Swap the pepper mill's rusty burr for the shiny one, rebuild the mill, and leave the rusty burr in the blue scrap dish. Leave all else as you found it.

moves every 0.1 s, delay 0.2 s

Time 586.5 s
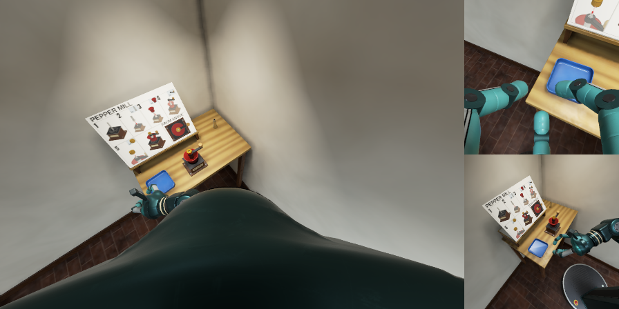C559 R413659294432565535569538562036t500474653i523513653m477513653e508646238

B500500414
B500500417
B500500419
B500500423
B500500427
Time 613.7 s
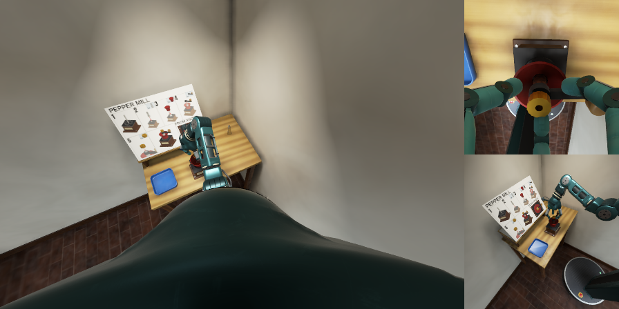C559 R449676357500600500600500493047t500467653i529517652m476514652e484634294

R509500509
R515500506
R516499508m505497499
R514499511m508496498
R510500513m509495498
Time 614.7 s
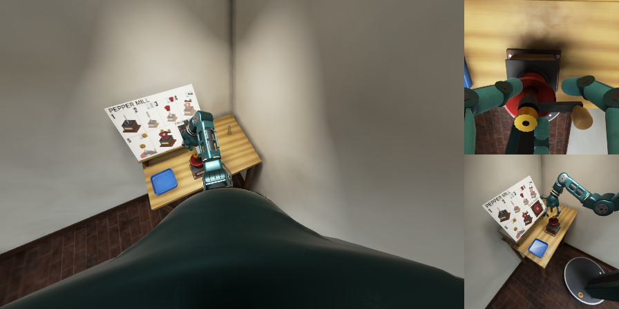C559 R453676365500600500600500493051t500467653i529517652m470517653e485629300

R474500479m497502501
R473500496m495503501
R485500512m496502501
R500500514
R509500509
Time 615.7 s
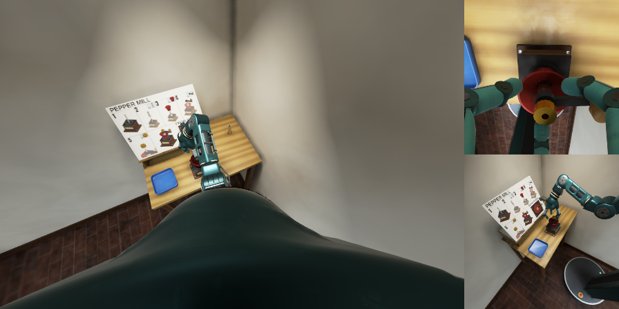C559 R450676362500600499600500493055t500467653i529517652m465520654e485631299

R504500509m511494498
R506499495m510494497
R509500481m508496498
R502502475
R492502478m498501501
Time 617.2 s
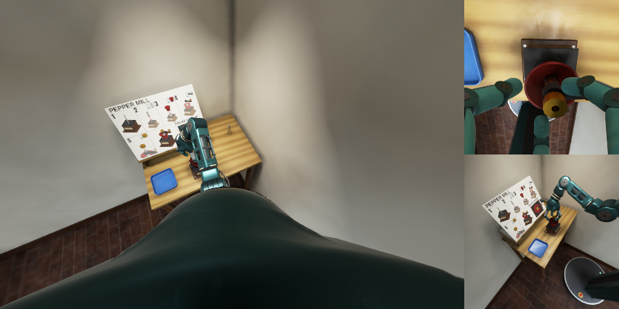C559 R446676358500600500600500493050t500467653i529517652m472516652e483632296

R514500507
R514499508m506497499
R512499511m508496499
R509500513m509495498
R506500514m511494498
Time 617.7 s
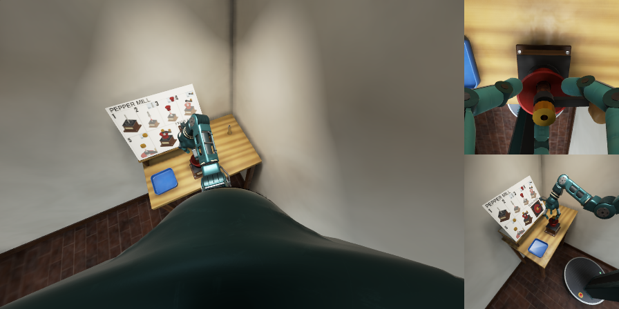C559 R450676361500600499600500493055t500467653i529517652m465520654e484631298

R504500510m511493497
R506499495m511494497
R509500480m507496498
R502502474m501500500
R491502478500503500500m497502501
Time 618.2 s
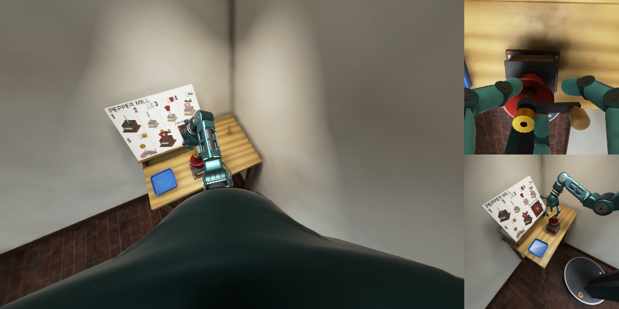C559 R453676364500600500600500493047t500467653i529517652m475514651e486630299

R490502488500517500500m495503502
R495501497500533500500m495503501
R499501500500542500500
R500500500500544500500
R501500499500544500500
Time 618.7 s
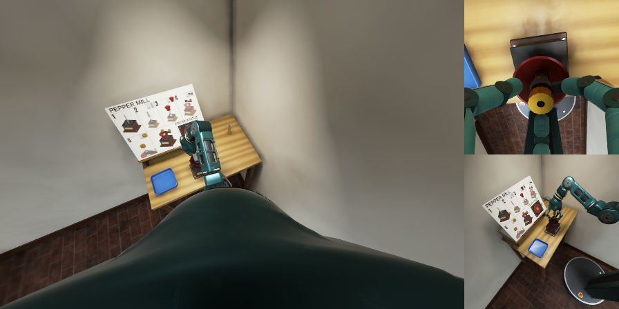C559 R452677356500600500595500470049t500467653i529517652m473516652e486637289

R500499500500541500500
R499500500500526500500
hold
hold
R500500500500500500500
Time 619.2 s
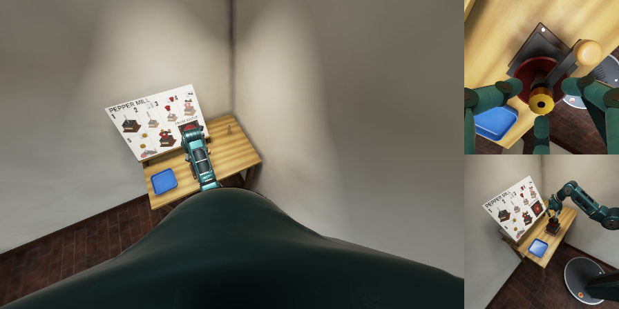C559 R452677356499600500554500416050t500467653i529517652m471517652e484639283

hold
hold
Rt500503500i498499500m502499500
Rt500505500i496498500m504498500
Rt500505500
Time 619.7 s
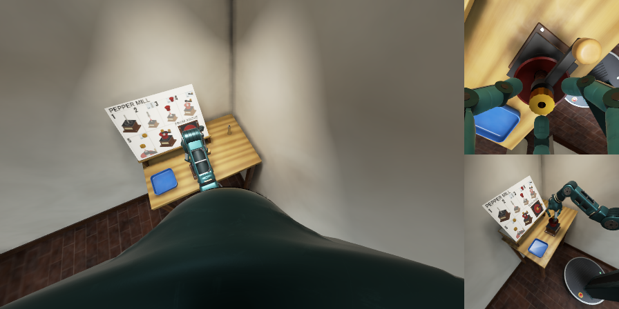C559 R452677356500600500553500415050t500467653i529517652m471517652e484639282

Rt500505500i496498500m504498500
Rt500505500i496498500m504498500
Rt500505500i496498500m504498500
Rt500505500i496498500m504498500
Rt500505500i496498500m504498500
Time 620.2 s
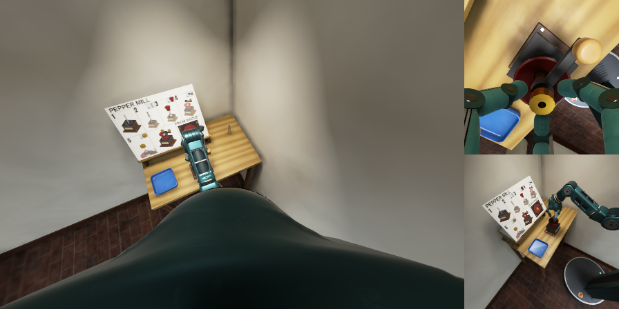C559 R452677356500600500553500415038t500474653i525514652m476514652e484639282

Rt500505500i496498500m504498500
Rt500505500i496498500m504498500
Rt500503500i496498500m504498500
Rt500500499i496498500m499500500
Rt500503499i499500500m502499499
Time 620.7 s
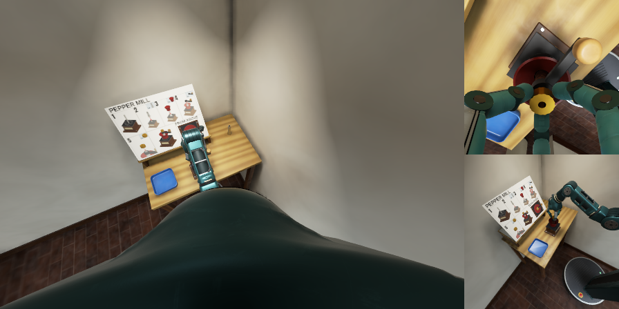C559 R452677356500600500553500415026t500481653i519511652m481511652e484639282

Rt500509496i492495496m510494495
Rt500515494i486492492m516490492
Ri486492492
R501500500500499500500
R501500500500495500500
R501500499500487500500
R501500499500472500500
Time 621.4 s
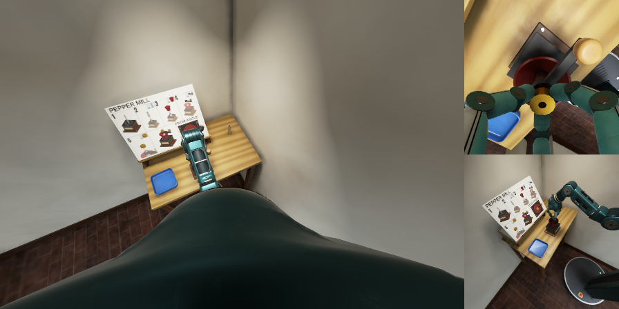C559 R452677356500600500556500417021t500483652i517510652m482510652e485639283

R501500499500457500500t500514493i486492492m516491491
R501500500500449500500t500516492i484490491m517489490
R501500500500448500500t500517491i482489489m520488488
R501500500500448500500t500518491i481489488m520488488
R501500500500447500500m520488488
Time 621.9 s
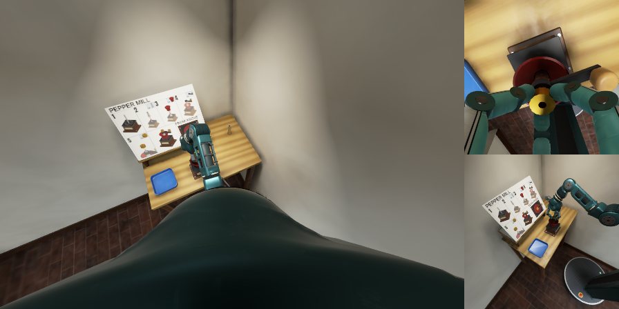C559 R452677356500600500596500474021t500483652i517510652m483510652e486636289

R501500501499447500500
R502499501499451500500
R502498501499469500500
R501497501500488500500
R501496501500498500500
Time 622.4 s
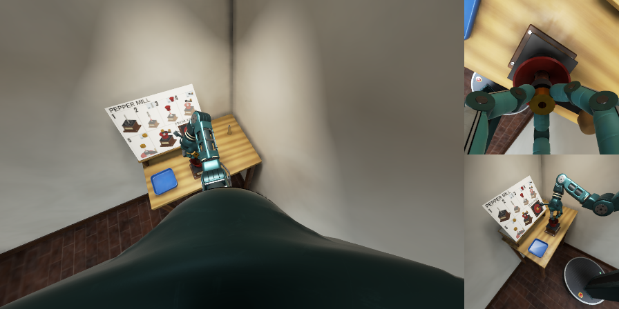C559 R452677356500600500586500551021t500483652i517510651m483510652e484629300

R502496501
R501497501t500515493i484490492m517489491
Rt500517492i482489490m519488490
Rt500518491i481489489m520487488
Rm520487488
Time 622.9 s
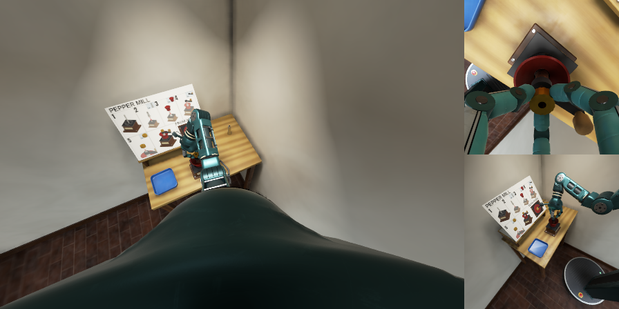C559 R452676356499600500584501555021t500483652i517510652m483510652e484628302

R501498500500501500500m520487488
R501496500500508500500
R501493501500515500500
R501492500500517500500t500513494i487492493m514491493
R503491499500516500500i487492493m514491493
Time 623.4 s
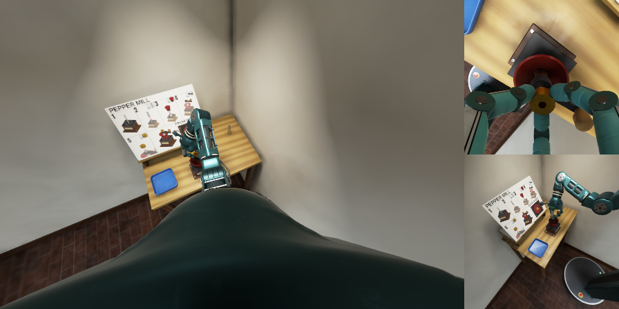C559 R452675356499600500588501548021t500483652i517510652m483510652e484628302

R513489499500515500500i486491493m515490492
R524487500500515500500t500515493i484490491m517489490
R533488500500516500500t500517491i482489489m519487488
R537491501500518500500t500518491i481488488m520487488
R537496501500519500500i481488488m520487488
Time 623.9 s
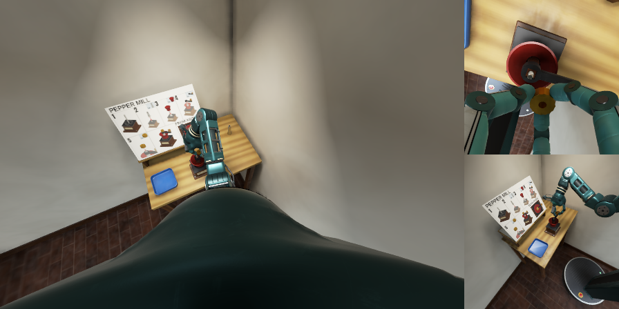C559 R461669356499600500598501519021t500483652i517510652m483510652e489632297

R535501501500520499500i481488489m520487488
R531507500500520499500i481488489m520487488
R528511500500519500500i481488489m520487488
R526517500500519500500i481488489m520487488
R523521500500519500500i481488489m520487488
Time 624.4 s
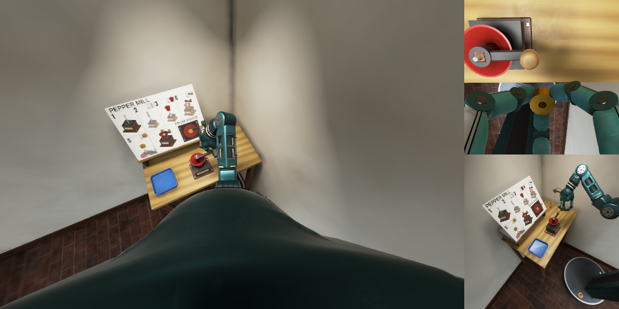C559 R478670356499600500599501484021t500483652i517510651m483510652e497636291

R519525500500519499500i481488489m520487488
R516527500500519499500i481488489m520487488
R512530500500520499500i481488489m520487488
R509533500500520500500i481488489m520487488
R507538500500519500500i481488489m520487488
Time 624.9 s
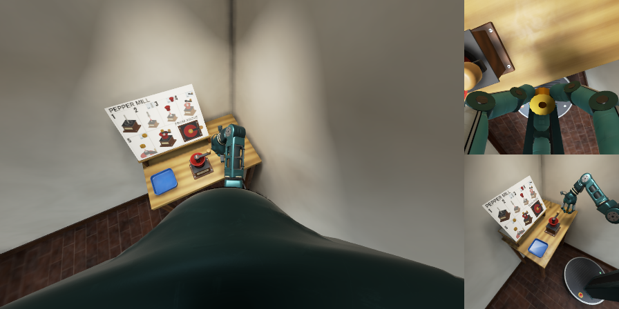C559 R488683356500600500587500450021t500483652i517510651m483510652e499640283

R505541500501518500500i481488489m520487488
R503542500501514500500i481488489m520487488
R501542499501509500500i481488489m520487488
R500539500501504499500i481488489m520487488
R499534500i481488489m519487488
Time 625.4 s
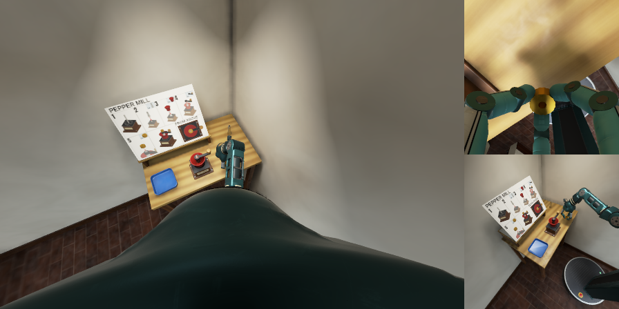C559 R490702356499600499571500429021t500483652i517510651m483510652e499642278

R499524501i481488489m519487488
R500516500i481488489m519487488
R500508499i481488489m519487488
R500503499t500512494i487491493m513490493
Rt500514493i485490491m515489491
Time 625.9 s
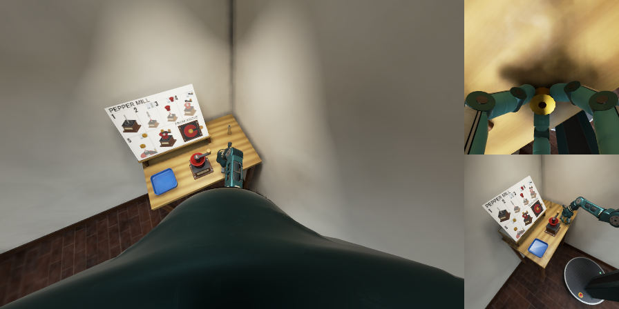C559 R490715356500600500569500428021t500483652i517510652m483510652e499642279

Rt500516493i483489490m517488490
R500502499499500500500t500513494i486491492m514490492
Rt500504498i495497498m505496498
Rt500499500i501500500m499500500
Rt500498500i501501500
Rt500498500i501501500m498501500
Rt500498500i502501500m498501500
Rt500492500i505503500m495503500
Rt500488500i509505500m491505500
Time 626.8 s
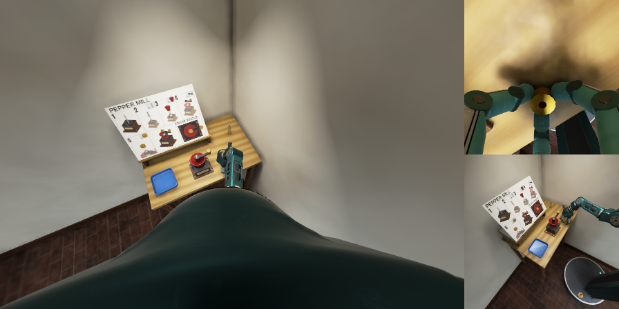C559 R490715356500600500569500428025t500481652i519511652m481511652e499642280

Rt500487501i510506501m490506501
Rt500489501i509505501m491505501
Ri507504501m493504501
Rt500501500i499500500m501500500
R500499499t500511497i488493496m512493496
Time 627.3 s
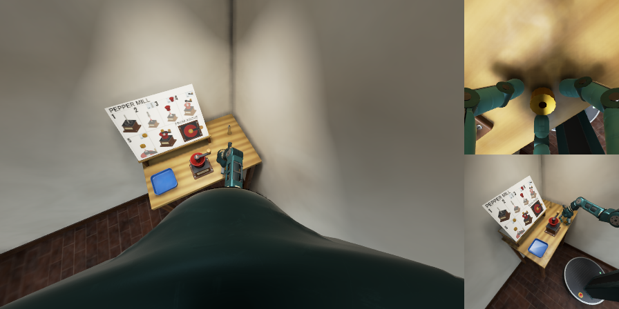C559 R490716356500600500569500428047t500468652i527516652m473516652e499642280

R500489499t500518494i480488492m520488492
R500475500500499500500t500517494i479488491m521488491
R499461500500495500500t500494503i507504504m493504504
R498451500500490500500
R496446500500486500500
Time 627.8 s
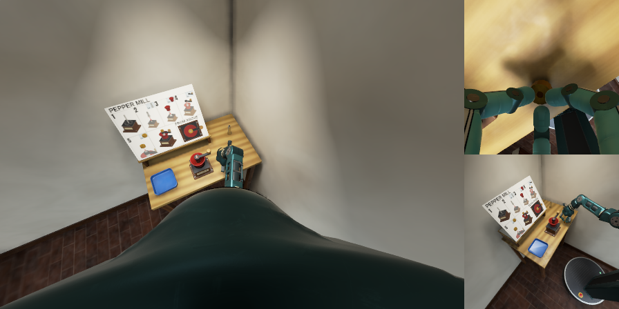C559 R490706356500600500571500430011t500483648i511506646m490506646e499642277

R494445501499483500500
R491445501499482500500
R488447501499481500500
R484450500499480500500
R481452500499480500500
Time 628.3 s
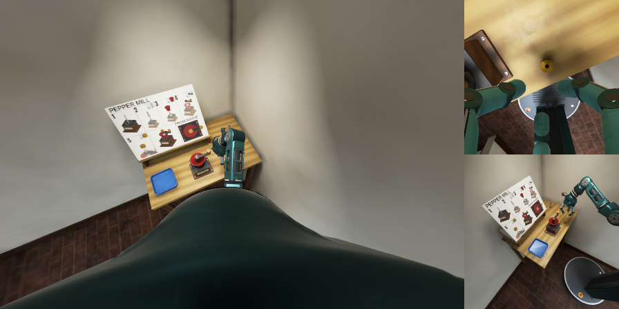C559 R487681356500600501587501450042t500471653i525515653m475515653e499641282

R476455500499480500500
R471460500499480500500
R464469499499481500500
R458479499499481500500
R457496499499482501500
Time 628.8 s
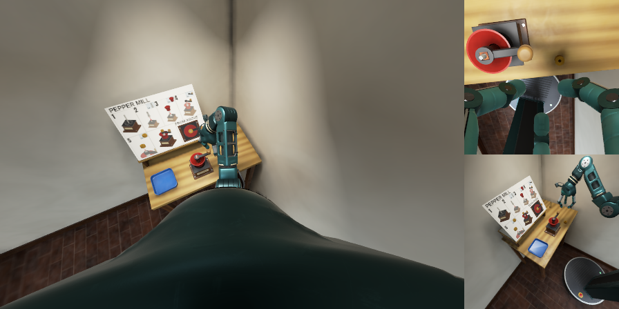C559 R475658356500600500599500483042t500471653i525515653m475515653e496634294

R459513499500483501500
R466532500500484501500
R474544500500484500500
R485549499500486500500
R493546499501489501500
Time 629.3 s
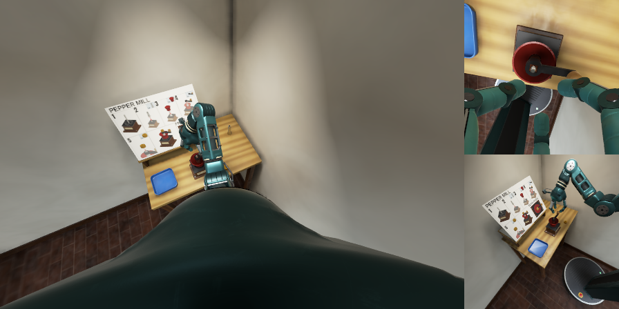C559 R454666356500600499598500517042t500471653i525515653m475515653e486631299

R498534500501494501500
R500521500
R500510500
hold
hold
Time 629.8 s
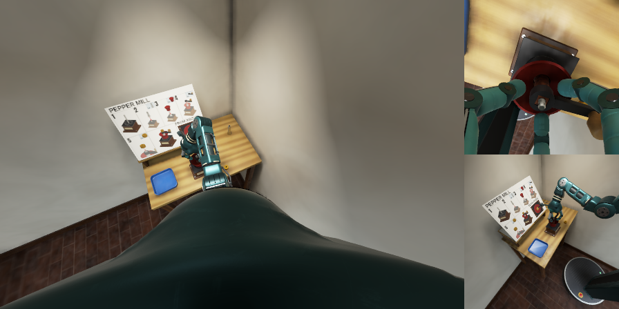C559 R452682356500600500596500528042t500471653i525515653m475515653e485632297

hold
Rt500505500i495497500m505497500
hold
Rt500505500
Rt500505500i495497500m505497500
Rt500505500i495497500m505497500
Rt500505500i495497500m505497500
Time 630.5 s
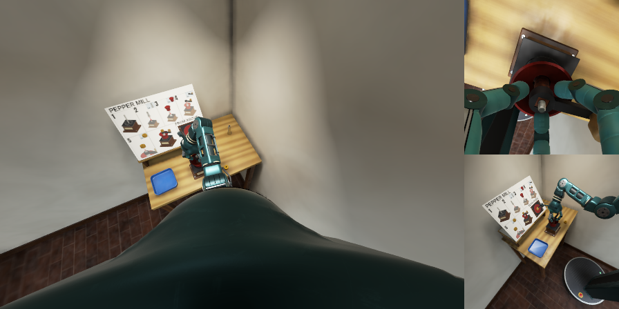C559 R452682356500600500596500527031t500476653i521512653m479512653e485632297

Ri499499500m501500500
Rt500506497i492495496m509495496
Rt500512494i484491491m516491491
Rt500516492i478488487m522487487
R500494500
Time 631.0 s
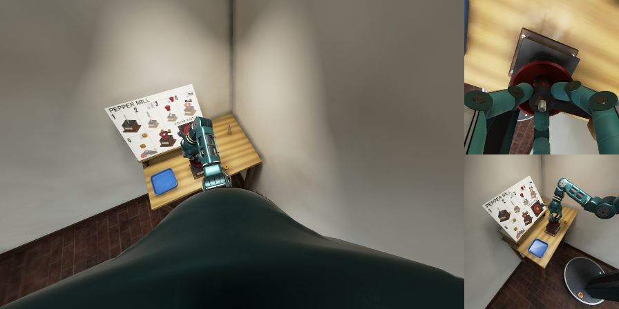C559 R452682356500600500596500527024t500480652i518510653m482510653e485632297

R500482500
R501475500
R501476501
R507485504499504500500
R517495509499509500500
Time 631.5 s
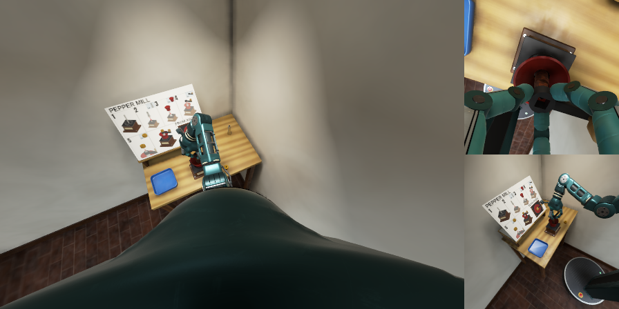C559 R452674356499600501596500528022t500481652i517510652m483510652e485631298

R525504513500513500500
R529509514500516500500
R529511514500518499500
R527511513500519499500
R525511512500519500500
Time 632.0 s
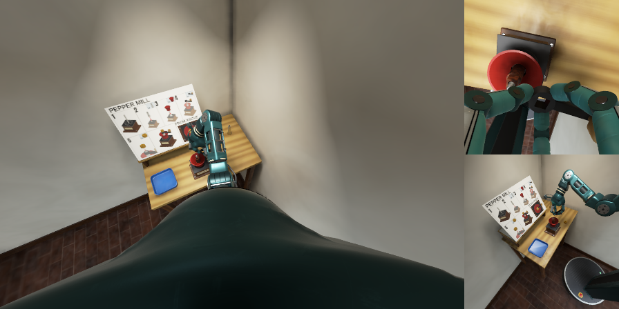C559 R462675361499600500600501507022t500481652i517510652m483510652e489631298

R523512512501519500500
R522512511501519500500
R522512510500519499500
R522512511500519499500
R520512511501519500500
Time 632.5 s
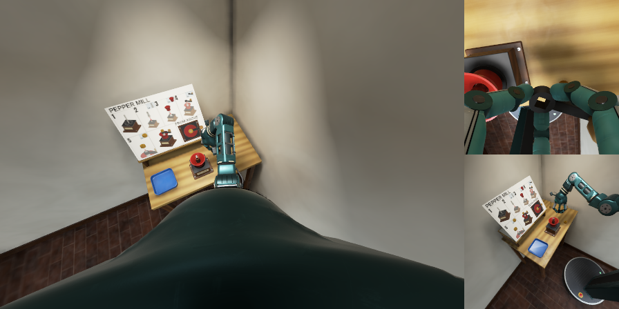C559 R475681367499600500596501473022t500481652i517510652m483510652e495632297

R520513510501519500500
R520514510500519500500
R520514510500519500500
R520514510501519500500
R520515510501519499500
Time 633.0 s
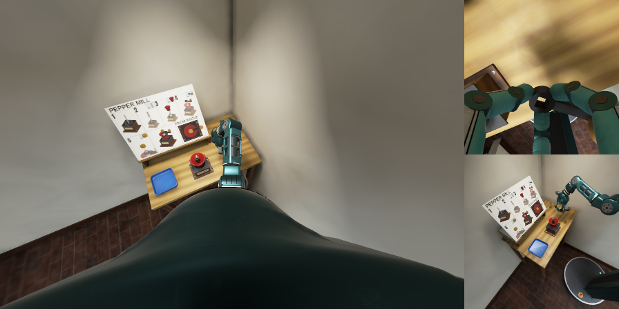C559 R486688372499600499582500442022t500481652i517510652m483510652e498633297

R519517510500519499500
R519518510500519499500
R520520510500519500500
R519524509501519500500
R518527509501519500500
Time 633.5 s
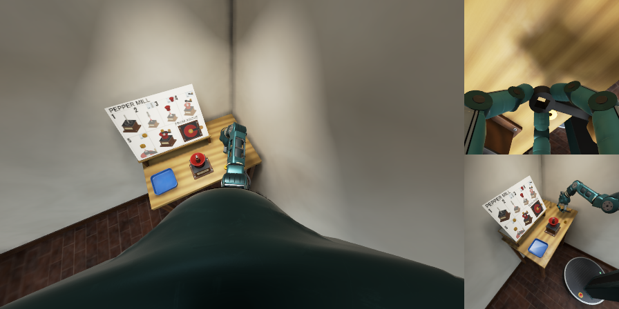C559 R496697378500600499557500418022t500481652i517510652m483510652e501632298

R515530507500517499500
R509532506500513499500
R504528503501508499500
R501521501
R500512500
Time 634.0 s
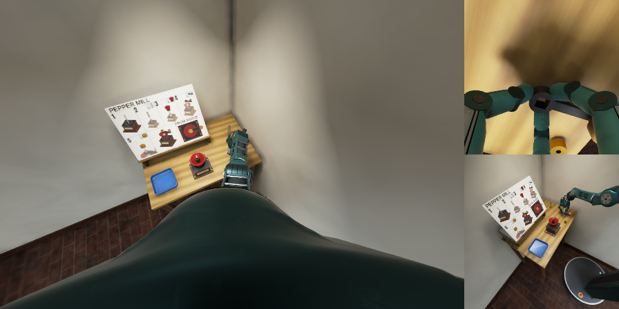C559 R503713381500600499530500405022t500481652i517510652m483510652e503625306

hold
hold
hold
Rt500508497i489494495m511494495
R500502499t500499500i499500500m501500500
Ri501500500m499500500
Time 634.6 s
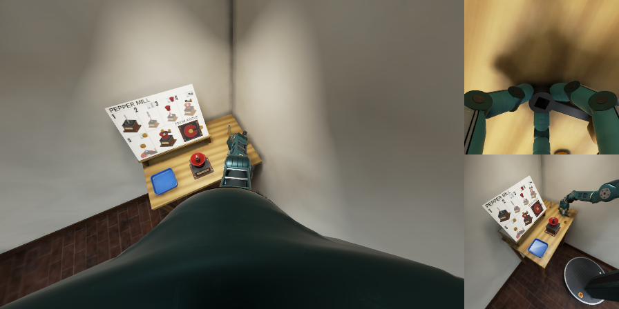C559 R503715382500600500530500404022t500481652i517510652m483510652e503622310

R499500498t500499500i501501500m499501500
R499492498t500499500i502501500m498501500
R498483498t500498500i502501500m498501500
R494478497500498500500t500491500i508504500m492504500
R488479493500494500500t500486500i511507500m488507500
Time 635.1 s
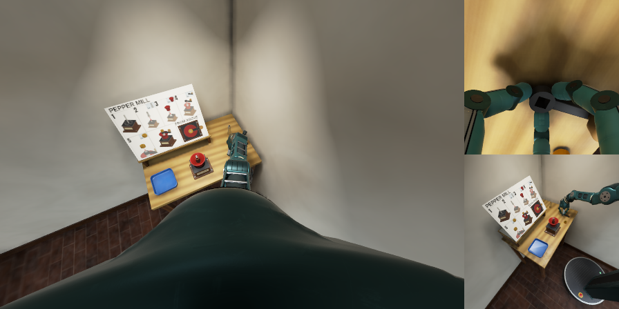C559 R503712381500600500530500405028t500478653i520511653m480511652e503627304

R478477488500489500500t500483500i515509500m485509500
R470473485499485500500t500482500i516509500m484509500
R468472484499482500500t500482500i516509500m484509500
R468474484499481501500t500485500i514508500m486508500
R469477484499481501500
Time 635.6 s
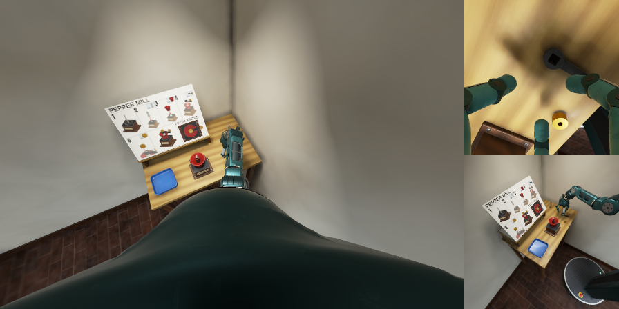C559 R492699376500600500549500413073t500454653i539522653m461522653e499634294

R470478485500481500500
R471479486500481500500
R471480485499481500500
R471480485499481501500
R469481485499481501500
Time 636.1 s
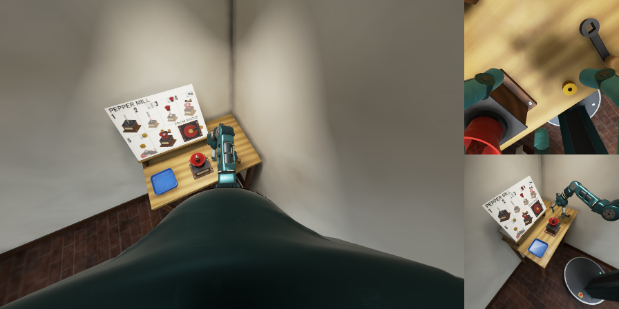C559 R476688368500600501575500434093t500445653i548527653m452528653e494637290

R467482484499482500500
R466484483500482500500
R465489482500483500500
R466497483499485500500
R475510488499488501500
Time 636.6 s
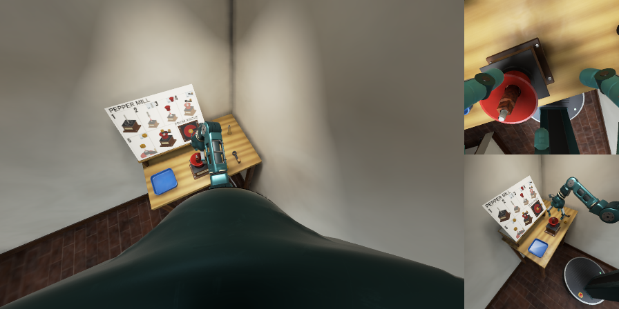C559 R461680360500600501591500459093t500445653i548527653m452528653e490637290

R485522493499492501500
R494531497500496500500
R499533499
R501528500500500501500
R500520500
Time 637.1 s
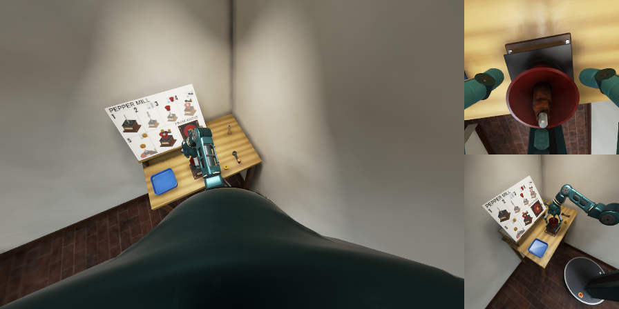C559 R451689356500600500597500474093t500445653i548527653m452528653e486637288

R500510500
hold
hold
hold
Rt500505500i496498500m504498500
hold
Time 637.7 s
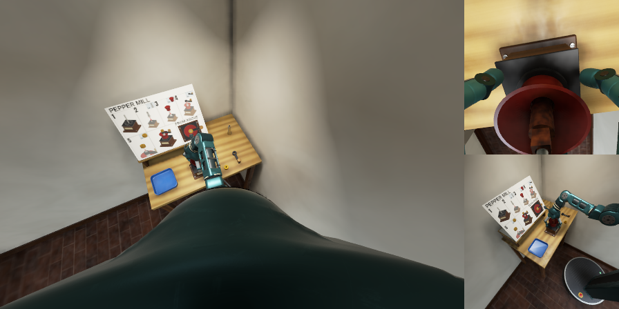C559 R452696356499600500597501474093t500445653i548527653m452528653e487637288

Ri496498500m504498500
Rt500505500i496498500m504498500
Rt500505500i496498500m504498500
Rt500505500i496498500m504498500
Rt500505500i496497500m504497500
Rt500505500i496497500m504497500
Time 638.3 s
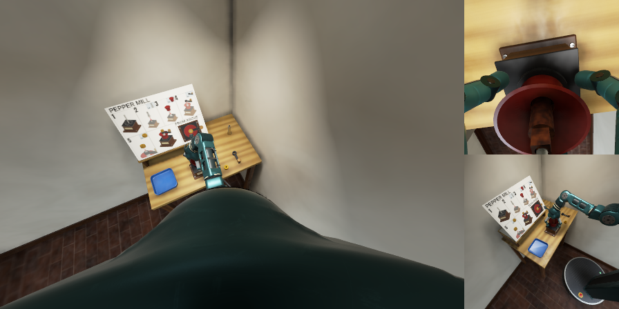C559 R452696356499600500597501474079t500453653i542524653m458524653e487637287

Rt500505500i495497500m504497500
Rt500505500i495497500m505497500
Rt500506500i495497500m505497500
Rt500506500i495497500m505497500
Rt500506500i495497500m505497500
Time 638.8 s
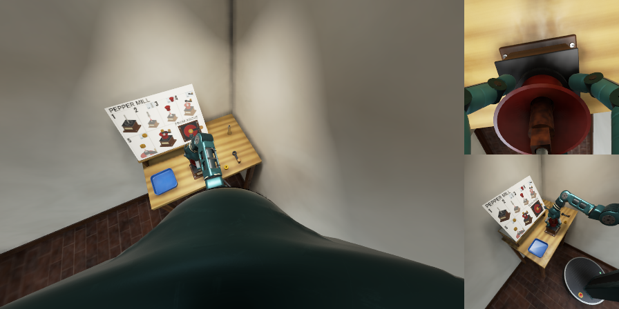C559 R452696356499600500597501474066t500460653i536521653m463521653e487637287

Rt500506500i495497500m505497500
Rt500506500i495497500m505497500
Rt500501500i498499500m505497500
Rt500504498i495497498m504498498
Rt500509497i489494496m510494496
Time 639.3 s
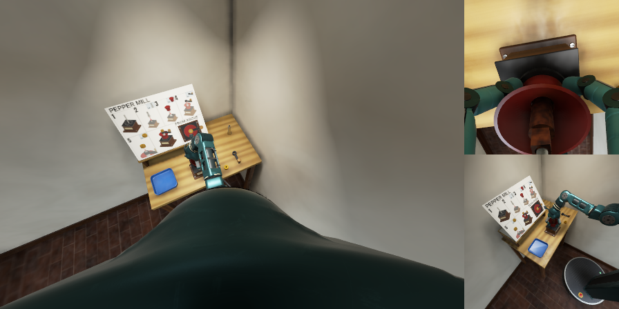C559 R452696356499600500597501474051t500468653i530517653m470517653e487637287

Rt500515495i483490493m516491493
Rt500515495i482490493m517490493
R500493500
R500482500
R500471500
R500463500
R500461500
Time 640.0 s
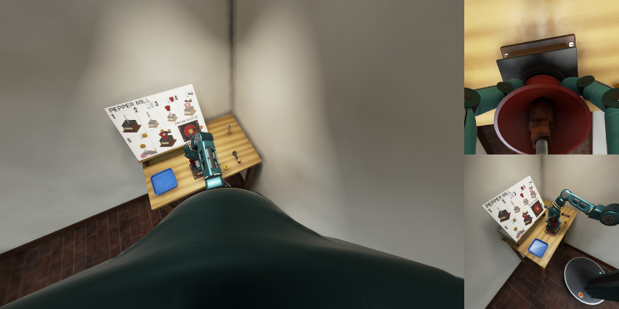C559 R452693355499600500597501474049t500469652i529517652m471517652e487637287

R500461500
R500466500
R501473501
R506485504500501499500
R516494509500503500500
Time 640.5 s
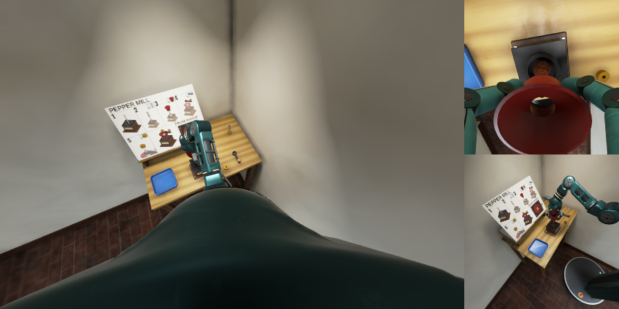C559 R452673356499600500597501474049t500469652i529517652m471517652e486636291

R527504514499506500500
R537514520499510500500
R540523522500513500500
R539531521501515500500
R533538517501515500500
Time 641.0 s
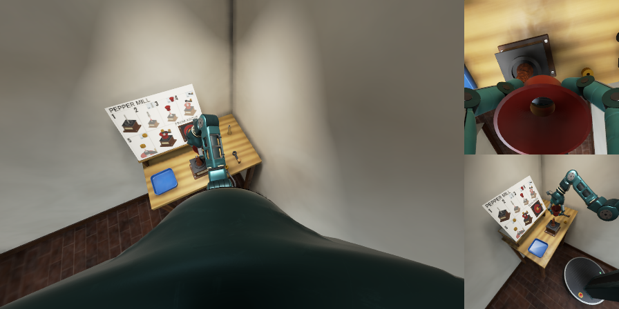C559 R464674362500600499593500464049t500469652i529517652m471517652e491635294

R527544514500515499500
R520549510500515499500
R514552507501514500500
R508549504501511500500
R503541502501508499500
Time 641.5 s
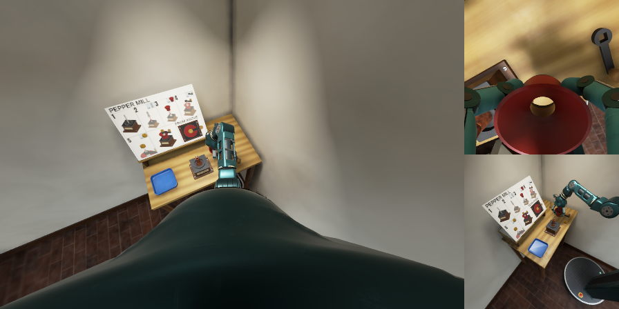C559 R478693370500600499582500442049t500469652i529517652m471517652e495634294

R501530501
R499521500501501500500
R499512500
hold
hold
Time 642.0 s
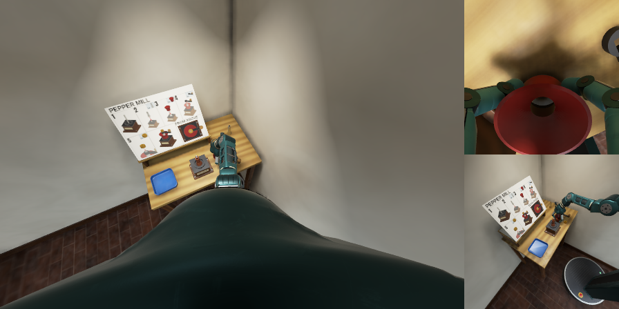C559 R480713371500600499574500433049t500469652i529517652m471517652e496633297

R500502500t500510497i487492496m513493496
Rt500504499i495497499m504498499
Rt500499500i501500500m499500500
Rt500499500i501501500
Rt500498500i502501500m499501500
Rt500498500i502501500m498501500
